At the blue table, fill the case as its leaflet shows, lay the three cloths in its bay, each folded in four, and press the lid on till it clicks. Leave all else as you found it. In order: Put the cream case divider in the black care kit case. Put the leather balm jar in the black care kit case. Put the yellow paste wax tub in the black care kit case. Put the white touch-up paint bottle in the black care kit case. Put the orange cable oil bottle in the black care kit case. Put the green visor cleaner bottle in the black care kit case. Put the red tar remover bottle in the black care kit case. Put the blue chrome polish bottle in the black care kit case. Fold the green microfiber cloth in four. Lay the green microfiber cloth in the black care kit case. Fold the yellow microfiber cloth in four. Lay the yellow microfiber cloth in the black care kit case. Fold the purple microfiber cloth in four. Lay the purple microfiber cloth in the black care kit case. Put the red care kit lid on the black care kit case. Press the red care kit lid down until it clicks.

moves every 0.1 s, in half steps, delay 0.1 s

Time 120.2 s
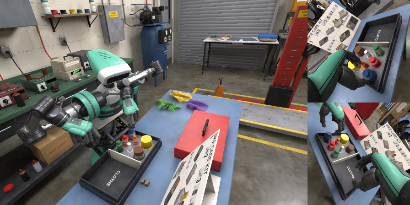C529 R425617378500600500600500510034t515522625i524572626m507571625r490540566l479539560e345622402 L461631429502600499465502594044t515483624i524423625m506423625r490460565l479461559e499587525

L554474538501494502500e522498549
L563482545501494502500
L567486548
L566488546503496501500
L561490544503494501500
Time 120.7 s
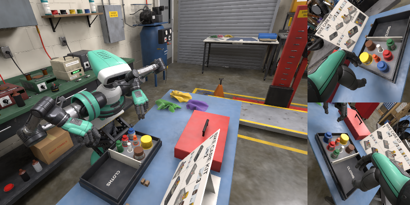C529 R426617378500600500600500510034t515522625i524572626m507571625r490540566l479539560e345622402 L475624439501600499461501592045t515483624i524423625m506423625r490460566l479461559e504587538

L552490538e513506546
L543492531500496500500
L532494522
L521496516502498499500
hold
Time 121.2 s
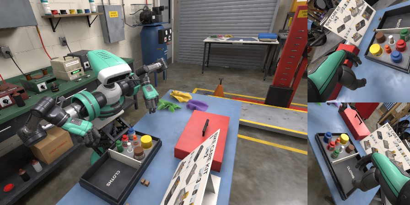C529 R425617378500600500600500510034t515522625i524572626m507571625r490540566l479539560e345622402 L488622448500600499457501591045t515483624i524423625m506423625r490460566l479461559e508590549

L503498501
hold
hold
B500501500
B498507500
B494518500
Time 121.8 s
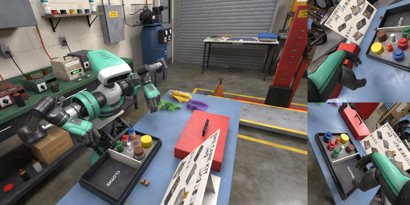C529 R426617378500600500600500510034t515522625i524572626m507571625r490540566l479539560e345622402 L490622449500600500457500590045t515483624i524423625m506423625r490460566l479461559e509590550

L500498506498500501500 B490531500
B487542500
B485549500
B484552500
B484550500
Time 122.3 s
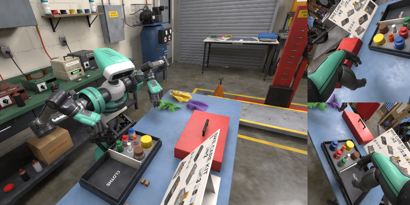C529 R431617395500600500600500510034t515522625i524572626m507571625r490540566l479539560e350622419 L495622467500600500457500590045t515483624i524423625m506423625r490460566l479461559e514590568

L499500498 B486544500
B489535500
B492524500
B496512500
hold
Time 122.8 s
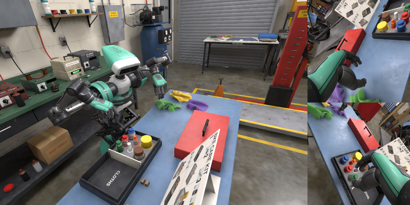C529 R438616418500600500600500510034t515522625i524572626m507571625r490540566l479539560e357622441 L502622489500600499457501590045t515483624i524423625m506423625r490460566l479461559e521590589

hold
hold
hold
hold
hold
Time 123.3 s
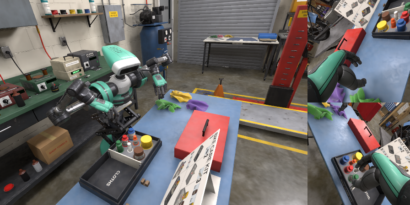C529 R438617417500600500600500510034t515522625i524572626m507571625r490540566l479539560e357622442 L502622489500600500457500590045t515483624i524423625m506423625r490460566l479461559e521590590

hold
hold
R500500500 L500500500
Re496496501 Le499494503
R500502500e493492505 L500502500e497488503
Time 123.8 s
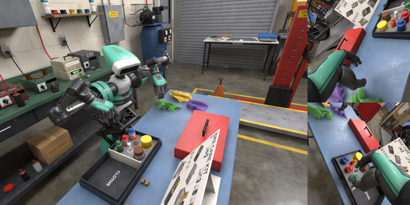C529 R438617418500600500600500510034t515522625i524572626m507571625r490540566l479539560e357622442 L502622489500600500457500590045t515483624i524423625m506423625r490460566l479461559e521590590

Re491488505 Le496482506
Re489486506 Le496480506
Re488482509 Le496476506
Re486478509 Le494472507
Re484476510 Le492470507
